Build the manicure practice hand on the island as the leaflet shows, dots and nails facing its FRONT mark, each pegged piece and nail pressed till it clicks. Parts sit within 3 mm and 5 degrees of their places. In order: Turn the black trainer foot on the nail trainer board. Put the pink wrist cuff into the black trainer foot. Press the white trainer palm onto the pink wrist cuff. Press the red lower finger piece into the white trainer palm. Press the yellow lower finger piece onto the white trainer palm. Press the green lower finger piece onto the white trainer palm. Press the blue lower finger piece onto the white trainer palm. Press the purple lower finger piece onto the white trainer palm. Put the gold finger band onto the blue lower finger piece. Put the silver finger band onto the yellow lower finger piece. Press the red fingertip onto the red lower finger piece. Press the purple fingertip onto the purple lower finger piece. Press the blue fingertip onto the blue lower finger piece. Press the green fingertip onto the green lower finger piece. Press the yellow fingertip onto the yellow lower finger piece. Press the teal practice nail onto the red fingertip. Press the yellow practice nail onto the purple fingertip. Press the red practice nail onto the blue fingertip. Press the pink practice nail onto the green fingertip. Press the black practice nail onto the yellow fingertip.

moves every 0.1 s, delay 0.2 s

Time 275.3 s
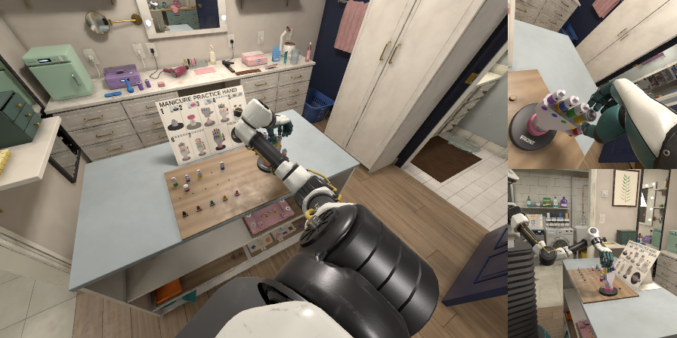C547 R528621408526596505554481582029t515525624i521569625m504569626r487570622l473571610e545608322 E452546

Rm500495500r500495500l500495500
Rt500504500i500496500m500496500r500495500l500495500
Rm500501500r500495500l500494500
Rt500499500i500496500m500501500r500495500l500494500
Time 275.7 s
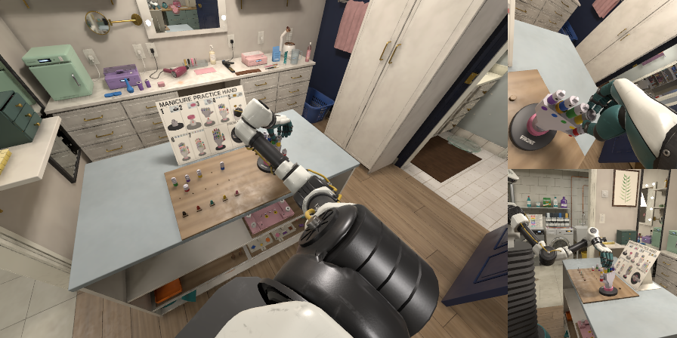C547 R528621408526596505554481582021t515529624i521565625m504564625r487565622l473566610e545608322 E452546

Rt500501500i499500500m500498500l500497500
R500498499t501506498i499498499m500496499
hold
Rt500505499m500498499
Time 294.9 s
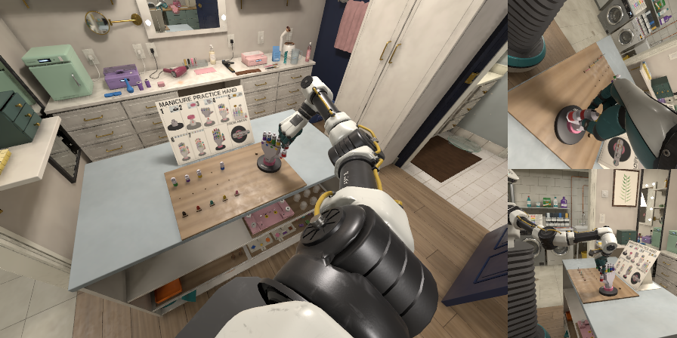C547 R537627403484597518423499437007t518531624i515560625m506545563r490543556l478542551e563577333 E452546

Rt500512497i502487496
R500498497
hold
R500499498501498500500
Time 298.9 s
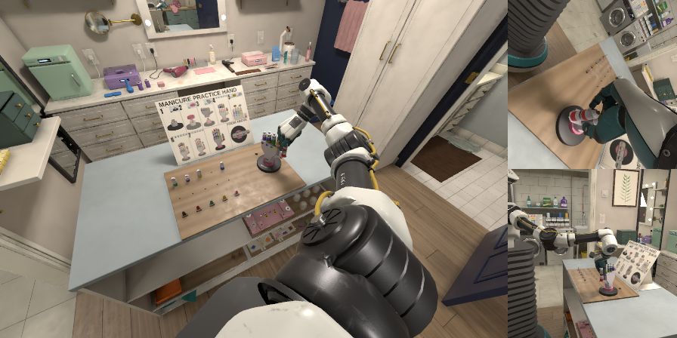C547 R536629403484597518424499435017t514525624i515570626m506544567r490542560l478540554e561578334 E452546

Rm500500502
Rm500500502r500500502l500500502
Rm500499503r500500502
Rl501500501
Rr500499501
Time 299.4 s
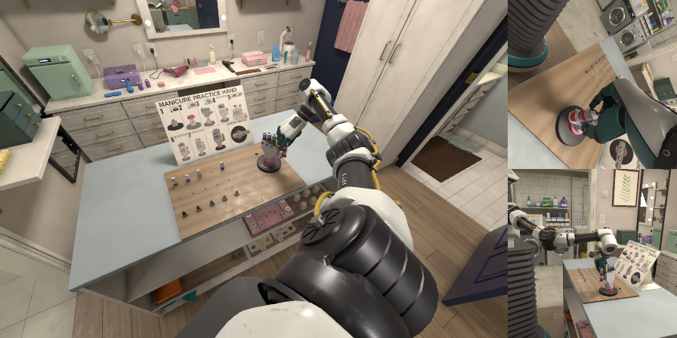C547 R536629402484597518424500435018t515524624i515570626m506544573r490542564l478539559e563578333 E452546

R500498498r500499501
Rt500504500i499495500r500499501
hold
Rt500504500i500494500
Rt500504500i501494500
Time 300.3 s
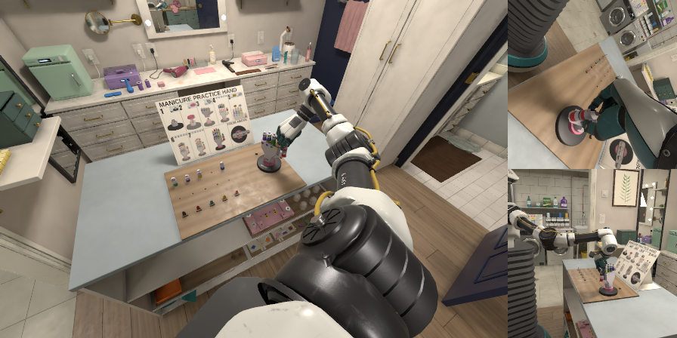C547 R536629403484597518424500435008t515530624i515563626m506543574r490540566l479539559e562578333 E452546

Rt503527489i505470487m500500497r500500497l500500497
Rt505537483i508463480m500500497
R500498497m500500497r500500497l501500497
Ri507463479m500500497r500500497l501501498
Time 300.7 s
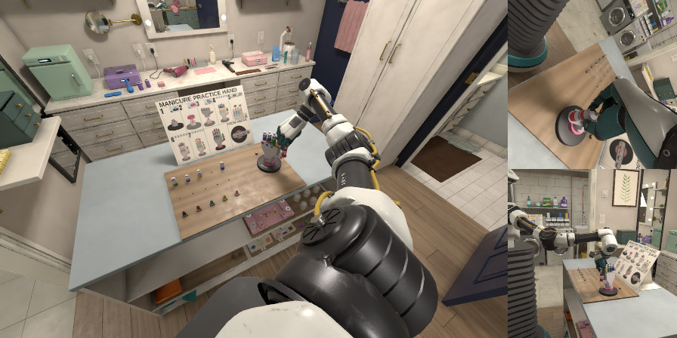C547 R536629403484597518424500435005t515532624i516561626m506543572r490540564l479539558e562578333 E452546

Rm500500497l501501498
Rm500500497r500500497l500500498
hold
R500499497m500500497r500501497l500500498
R500500497
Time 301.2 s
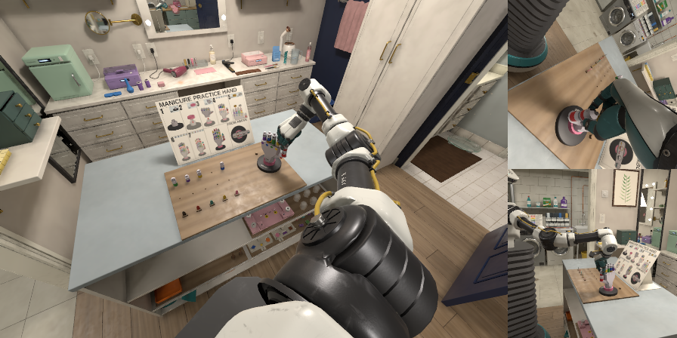C547 R536629403484597518424500435005t515532624i516560625m507544567r490540559l479540554e562578333 E452546

R500501497m500500497l500501498
R500502497r499501498
R500503497
R500504497t505535483m500501498r499501499l500501499
hold
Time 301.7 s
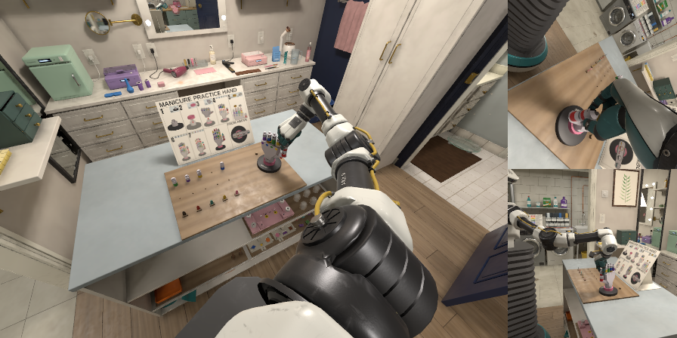C547 R536629403484597519424500435005t515532624i515560625m507544564r490541557l479541552e562579334 E452546

hold
hold
R500502499497502500500
R499502500495504500500
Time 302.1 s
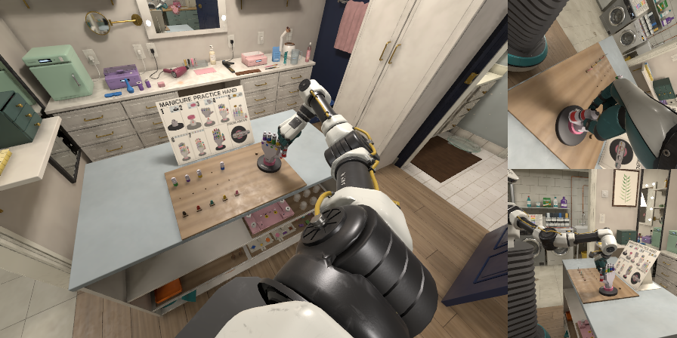C547 R536630403484597519424500435005t514533623i515561625m507545562r490542556l478542551e562579334 E452546

R498502499495504500500
R498502498
R498503497
R499504497
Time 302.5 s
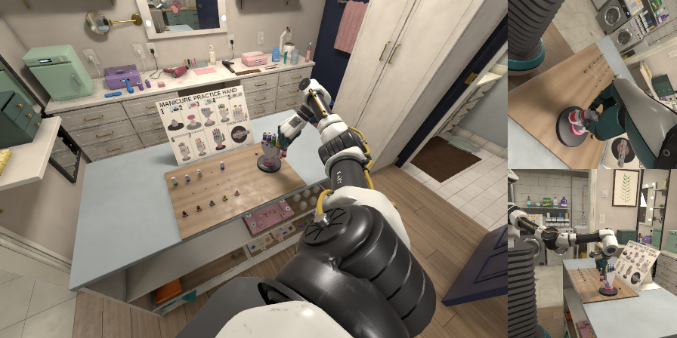C547 R536630404484598515422497438005t514533623i515560625m507545562r489542556l478542551e558579336 E452546

R500504497
R500504497
R501504498
R501505498
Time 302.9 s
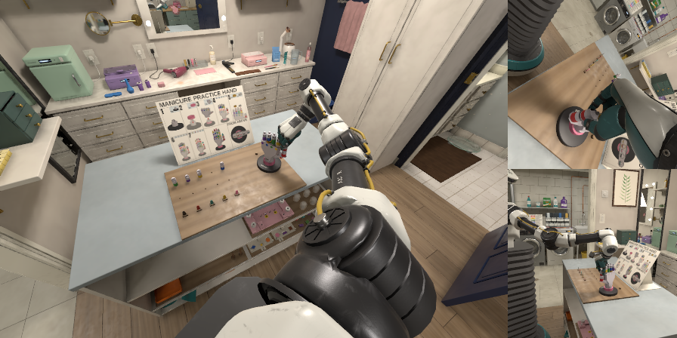C547 R536630403484598515421496438005t513533623i515560625m507545562r489542556l478542551e558579336 E452546

R500505499
R500505500
R499505500
R498505500t508534484i508463480r500501499
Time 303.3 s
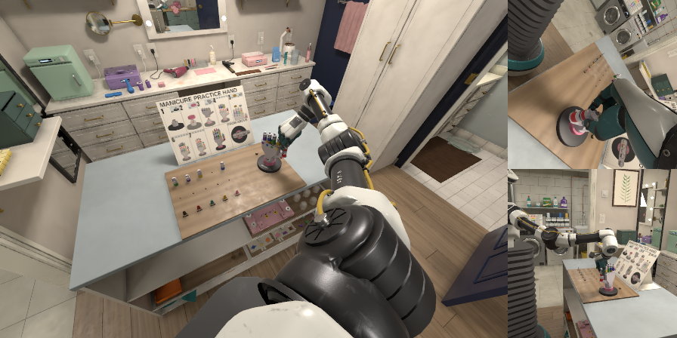C547 R537630404484598515421496438005t513533623i515561625m507545562r489542556l478542551e558579336 E452546

R498506499
R498506498
hold
R499506498
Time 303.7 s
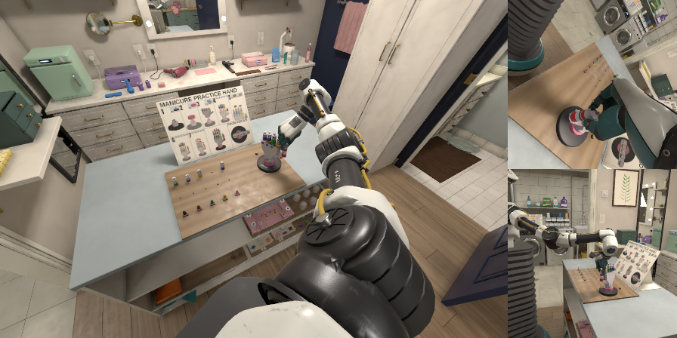C547 R537630404483597515422496438005t514533623i515561625m507545562r489543556l478542551e556579337 E452546

hold
hold
R498505499t508538480i509460476
R497505500
R496506499t508539479i509459475
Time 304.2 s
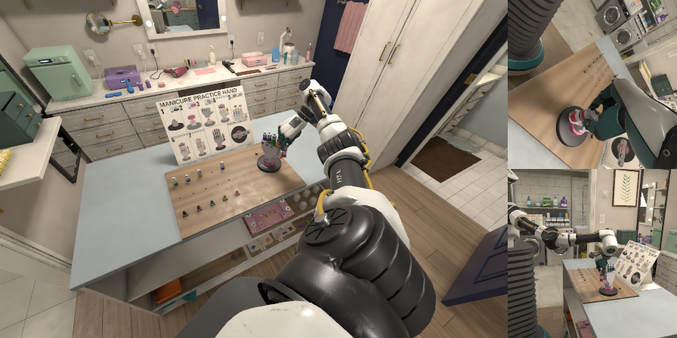C547 R537630404484597515422497438005t514533623i515561625m507545562r489543556l478542551e557579337 E452546

R496507498
R497507497
R499507497
R500507497
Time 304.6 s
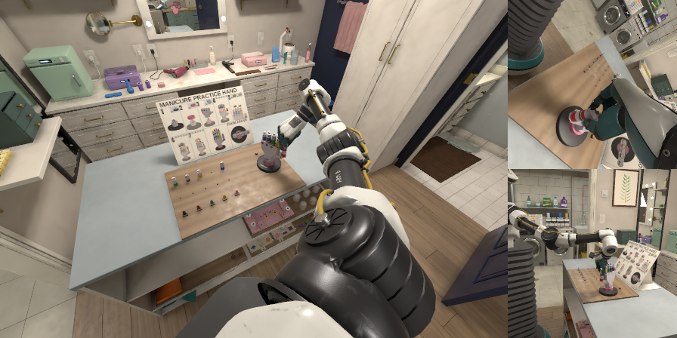C547 R536630404484597516422497438004t514533623i515561625m507545562r489543556l478542551e557579336 E452546

R500507498
R500507499
R499507500t508537481
R498507500
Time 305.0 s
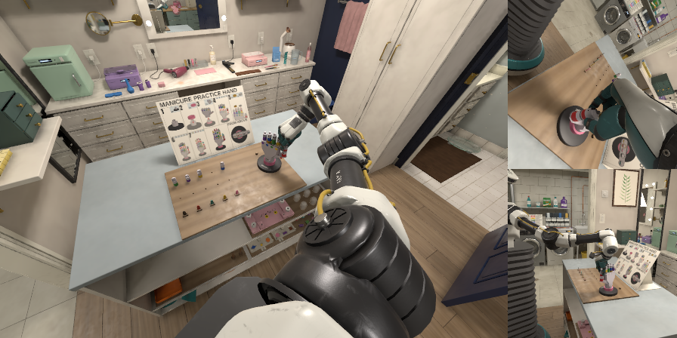C547 R537630404484598515421497438004t514534623i515562626m507545562r489543556l478542551e558579336 E452546

R497507500
R497507500t506537480
R496507499
R497507498
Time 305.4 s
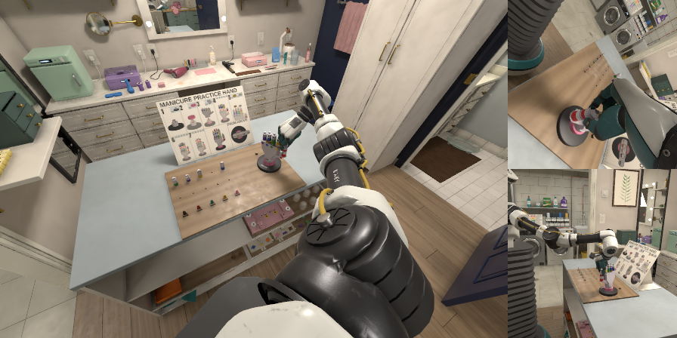C547 R537631405483597515422496438004t515534623i515562626m507545562r489543556l478542551e555579338 E452546

R498508498
hold
hold
R498508499
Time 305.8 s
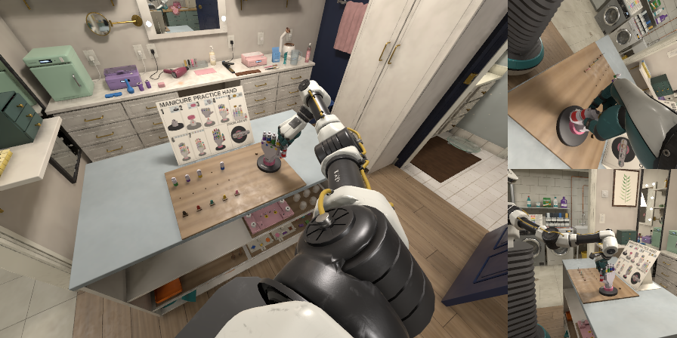C547 R536631405483597516422496438004t514534623i515562626m507545562r489543556l478542551e556579337 E452546

R498508500
R497509500
R496509500
R496510499
R496510498
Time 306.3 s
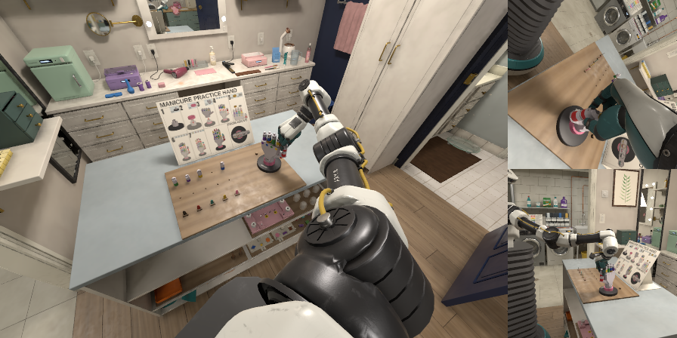C547 R537631405483597515422496438004t514534623i515562626m507545562r489543556l478542551e555579338 E452546

R497511497
R498511497
R499511497
R500511498
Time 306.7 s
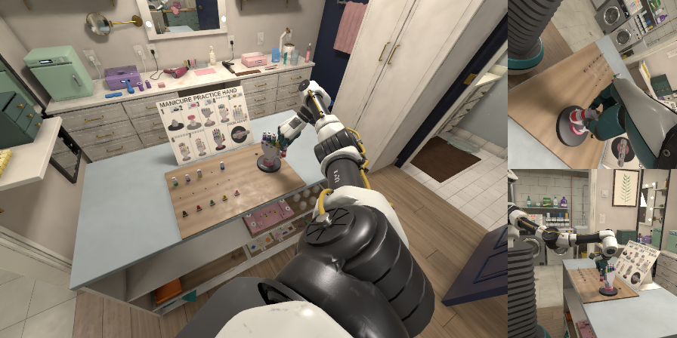C547 R536631405483597516422496438004t514534623i515562625m507545562r489543556l478542551e556579338 E452546

R500511499
R499512500
hold
R497512499
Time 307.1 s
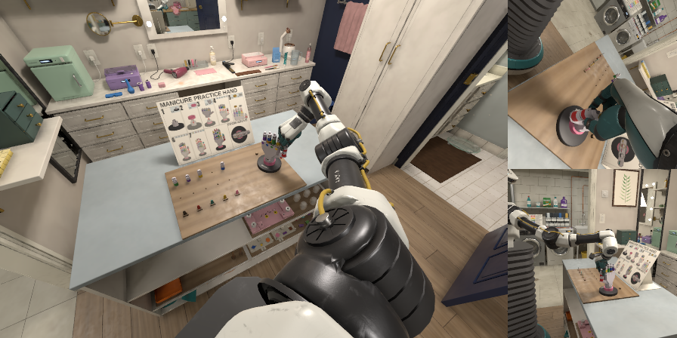C547 R537631405483597516422496438004t514534623i515562626m507545562r490543556l478542551e556579338 E452546

hold
hold
hold
R499504498t503520493i504476491
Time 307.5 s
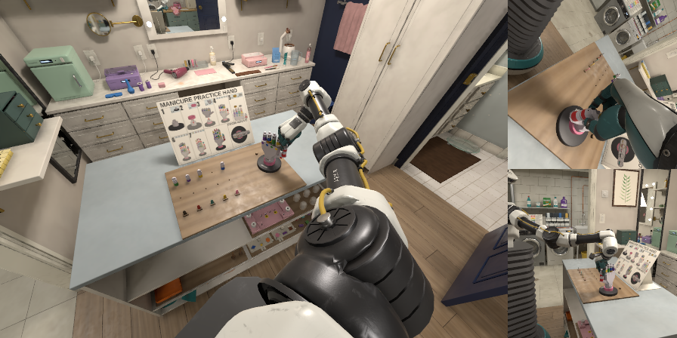C547 R537631405482597516422496438004t514534623i515562625m507545562r489543556l478542551e555579338 E452546

R500498498499501498500t499500500i500499500
R501497497503497500500t500498500i500502500
R501497495507494504500t500496500i500504500
R501496493510492506500t501491500i500507499m500500502r500499502l500499501
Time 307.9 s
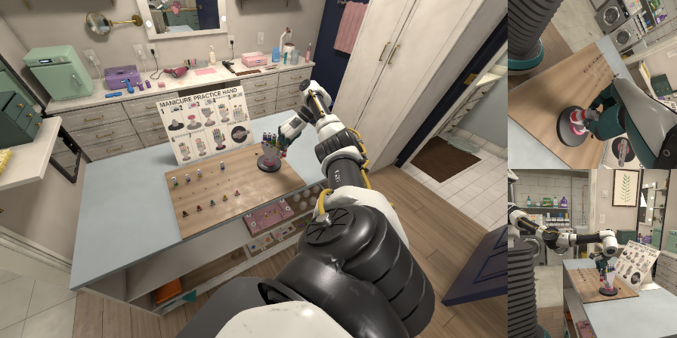C547 R537630404483597515422496438005t513533623i515563626m507545562r489543556l478542551e557579337 E452546

R500496493510492506500t501492501i500506499m500499507r501498506l501497503
R499496494507495504500i500504500m500499509r500499504l501498505
Rt501498501i500501500m500499507r500499506
R499498497501499501500i500499500m499500505r500499505l500500502
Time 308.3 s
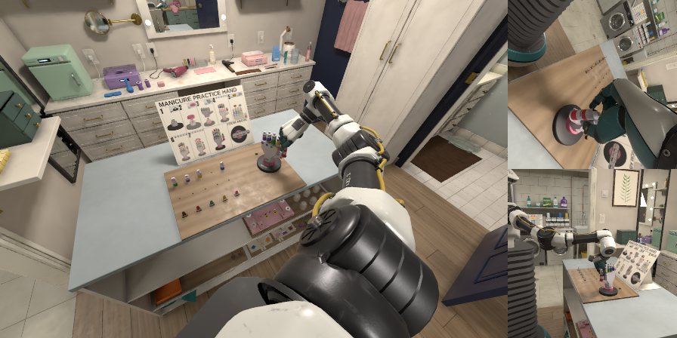C547 R537630402476594524428499431016t514526623i515570625m507544565r490542558l478540552e567577331 E452546

Rr500498503l500501503
Rr500500502
Ri500499500m500500501l500500502
Rr500500501l500500501
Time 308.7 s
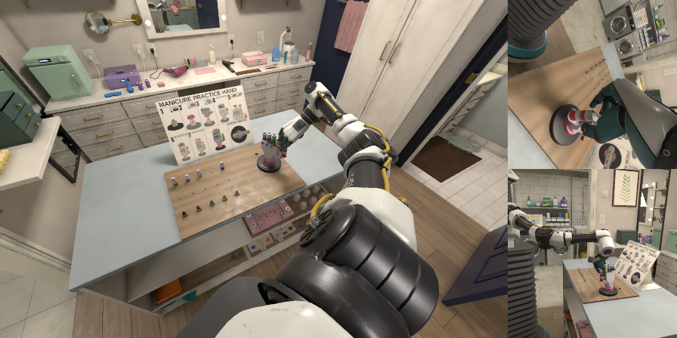C547 R537630402473593526430500429018t515523624i515571625m506543573r490540565l478540557e569576331 E452546

hold
Rl501500501
hold
hold
R499498496l500499501
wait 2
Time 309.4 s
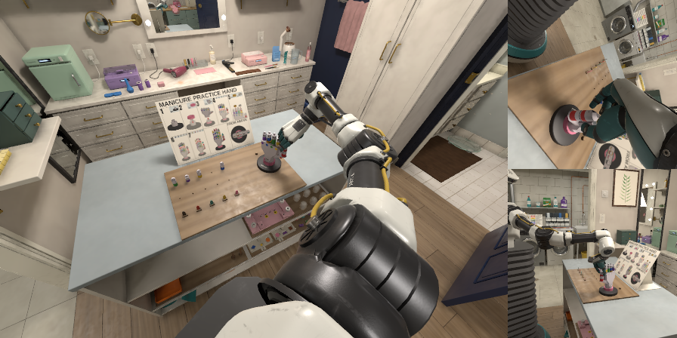C547 R536630402473593526430500429018t515523624i515570625m506543574r490540566l479539559e569575331 E452546

hold
Rt500505500i500495500
hold
R500498498t500505500i500495500
Rt500504500i500495500
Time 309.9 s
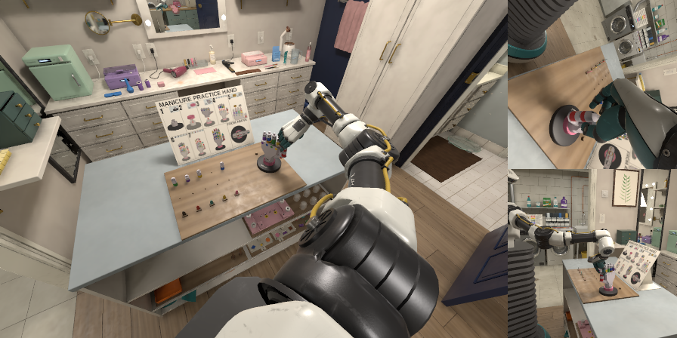C547 R537630402473593526430500429015t515526624i515568626m506543574r490540566l478539560e569575331 E452546

Rt500504500i500495500
Rt500499500i500494500
Ri500496500
Rt501515495i502486495m500500499r500500499l500500499
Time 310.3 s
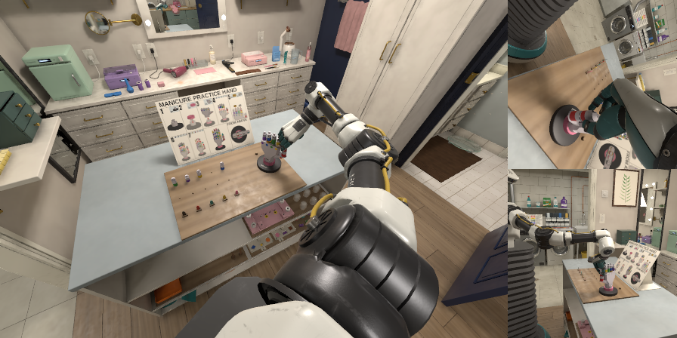C547 R537630402473593526430500429008t515529625i515563626m506543574r490540566l478539560e569575331 E452546

Rt503530489i505473488m500500497r500500497l501500497
Rt505539482i508465480
Rm500500497r500500497l501501497
Ri507465480m500500497r500500497l501501497
Rm500500497
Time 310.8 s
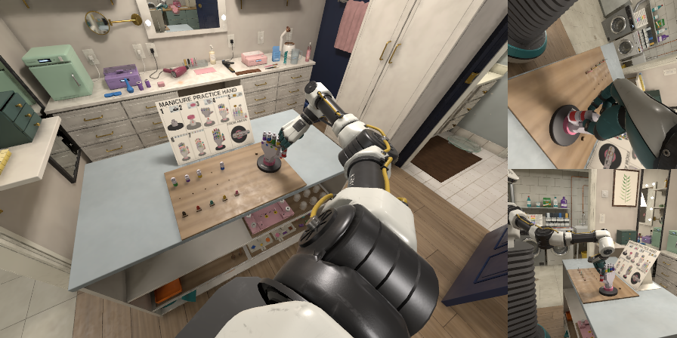C547 R537630402473593526430500429005t515531624i516560625m506543571r490540563l479539557e569575331 E452546

Rm500500497r500500497l500500498
R499498498500501500500
R500498498500504500500t505537482m500500497r500501497l500500498
R499498497500507500500
R499500497500506500500m500500497r500501498l500501498
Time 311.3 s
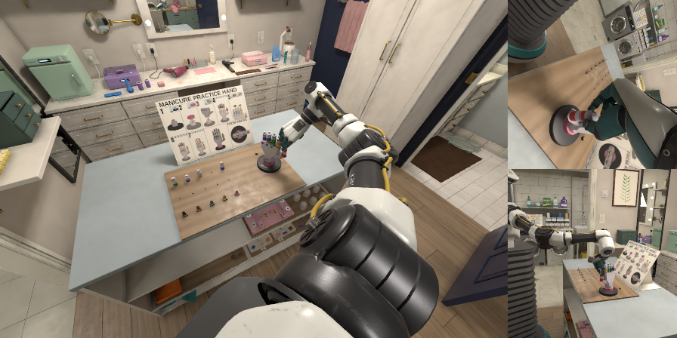C547 R537630402473593526429500429005t515531624i516560625m506544567r490540560l479540554e569575331 E452546

R499502498
R499504498
R499507498m500501499r500501499l500501499
R499509499
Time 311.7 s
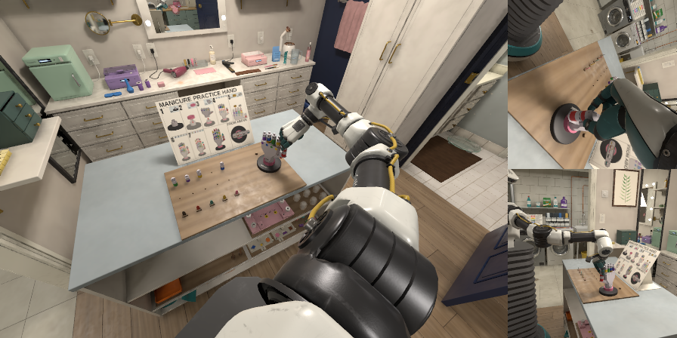C547 R536630402475593528425499434005t514532624i516560625m506544564r490541557l478541552e572573330 E452546

R498509499
R498509499500500499500t507537483r499502499
hold
Rt506537482
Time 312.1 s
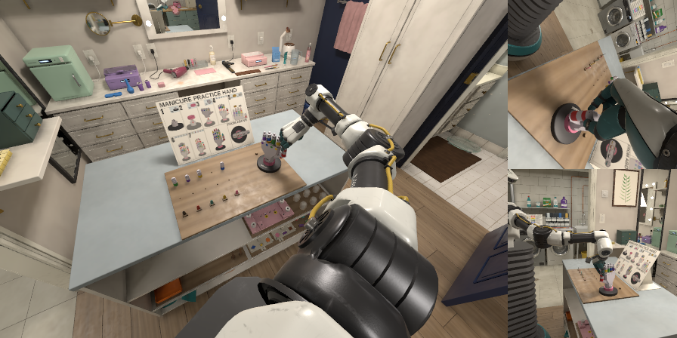C547 R537631403474593528425499434005t514532624i516560625m506545563r490542556l478541551e571575331 E452546

hold
hold
R499501498
R499496498
R499495498
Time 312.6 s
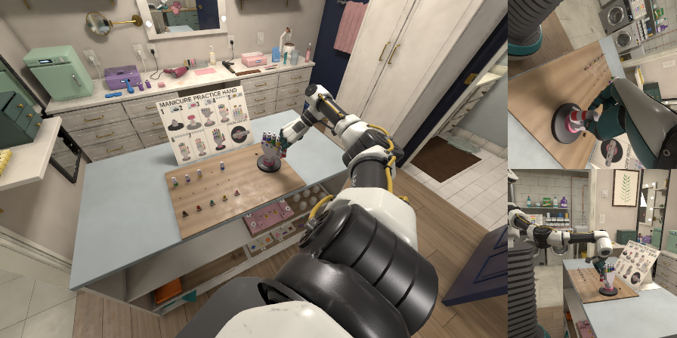C547 R537631403475593528425500434005t513532624i516560625m506545563r490543556l478542551e571575331 E452546

hold
hold
Rt504529488i505472487
Rt501510497i501490497
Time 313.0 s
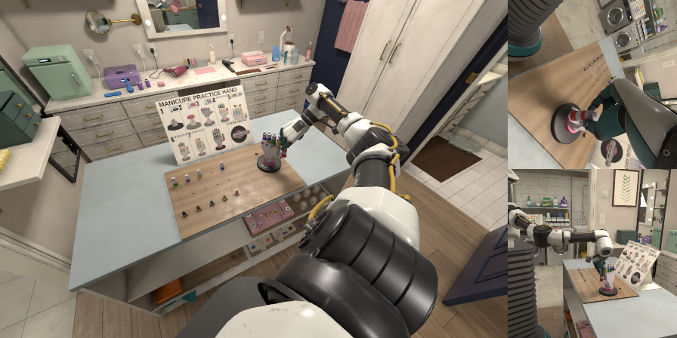C547 R537630402475593528425500434006t514532624i516560625m506545563r490543556l478542551e572573329 E452546

R499497497t500499500i500501500
Rt500497500i500503500
Rt500496500i500505500
Rt500493500i499509500m500500502r500498504l500499504
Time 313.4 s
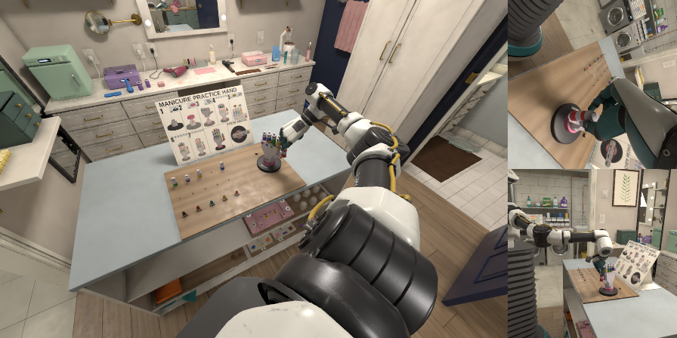C547 R536630402475593528425500434010t514529624i516562626m506545563r490543556l478542551e573572329 E452546

Ri500506500m500499507r500499504l500499503
Rt501497500i500503500m500500506r500498507l501498506
R500497498t501500500m500500506r500499504l501500503
R500492498m500500502r500500503l500501503
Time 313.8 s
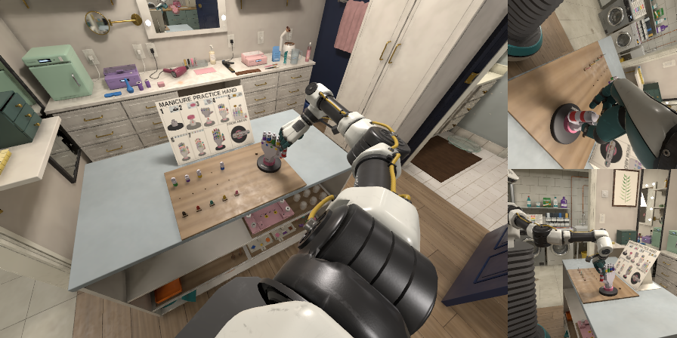C547 R536630402475593528425500434019t514523624i515570626m506544568r490542559l478541554e573572329 E452546

R499484498500501500500m500500502r500500502l500500502
R499473497498503499500m500500502r500499503
R495467497495506498500r500500502
R480470495489512495500m500500502r500500502l501500501
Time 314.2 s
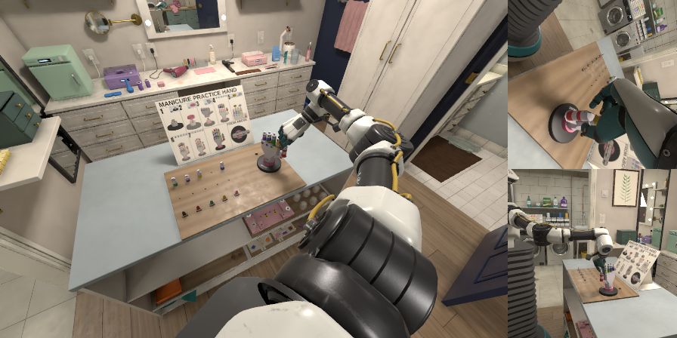C547 R536625402476593527424499435018t515523624i516570626m507544572r490541564l478540558e574569329 E452546

R462479492483518493500l501500501
R448493490481520492500m500500502
R443502490481520492500l500499501
R441508490481521492500
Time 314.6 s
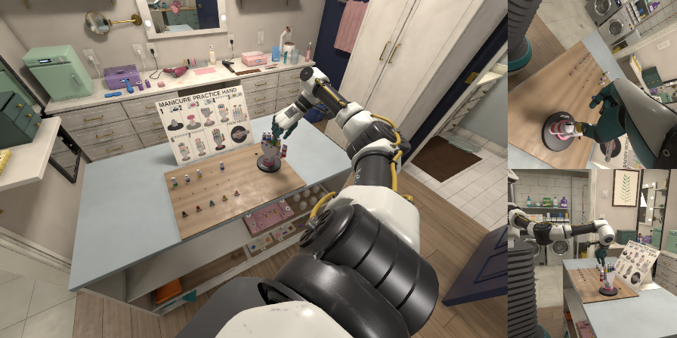C547 R525617400488599512412495453018t515523624i516570626m507544574r490541566l479540559e569573332 E452546

R441510490481522492500
R441511490481522492500
R442512490482520492500
R442513490485519494500
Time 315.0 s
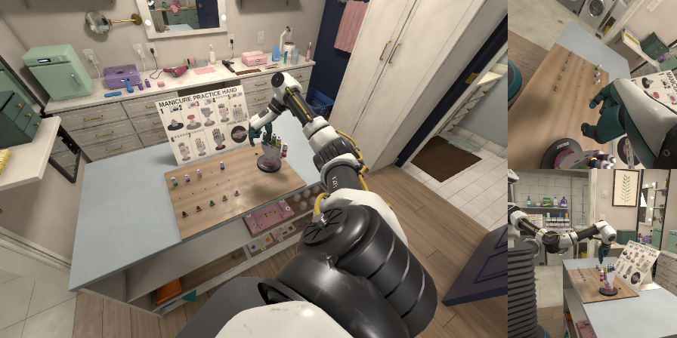C547 R505621396498600491403496477018t515523624i516570626m507544575r490540566l478539560e556584334 E452546

R443515490489519495500
R445515489497521496500
R446516488503524496500
R446517488507528496500
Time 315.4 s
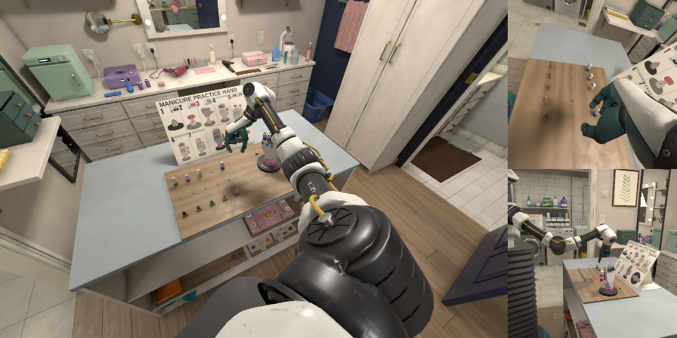C547 R480627392501596472400503508018t515523624i516570626m507544575r490540566l478539560e534595333 E452546

R445517489509530496500
R444518489509531496500
R444519489509532496500
R446520490509530496500
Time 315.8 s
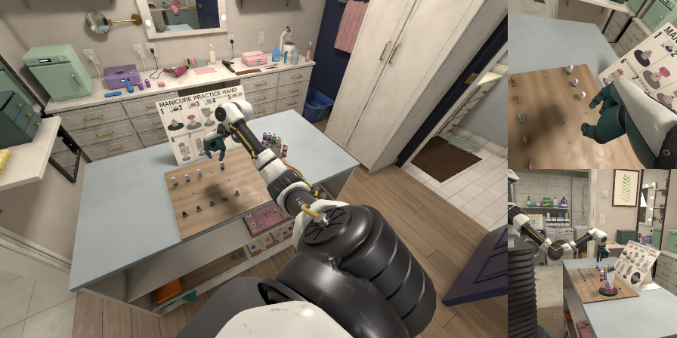C547 R461634389497598481409506541018t515523624i516570626m507544575r490540566l478539560e526606326 E452546

R447521490508528496500
R451523491508526496500
R457525492508525496500
R471523493507520496500
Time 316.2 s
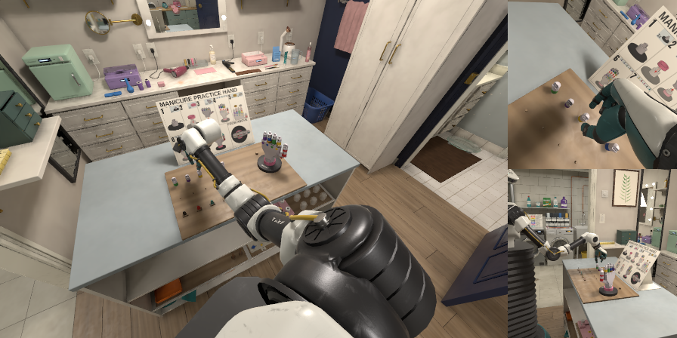C547 R440642386497600491433504574018t515523624i516570626m507544575r490540566l478539560e505615311 E452546

R485519495505514497500
R497511498503507498500
hold
hold
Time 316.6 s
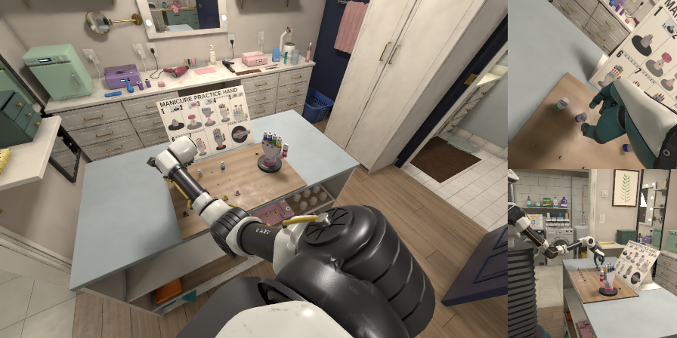C547 R430651385500600500454500589018t515523624i516570626m507544575r490540566l478539560e490615301 E452546

R500499499500500500500
hold
hold
hold
hold
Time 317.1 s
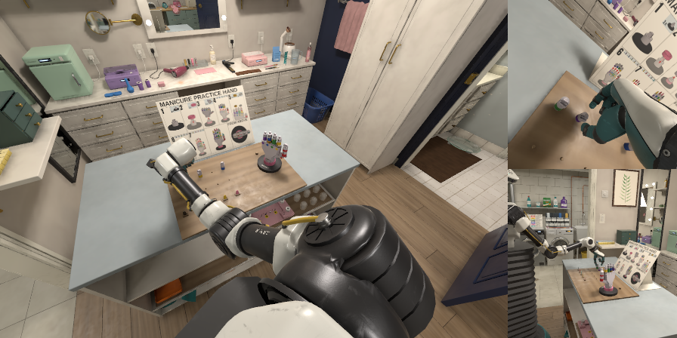C547 R430652385500600500454500589018t515523624i516570626m507544575r490540566l478539560e490615301 E452546

hold
R501498499
R501498500
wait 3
R500503500
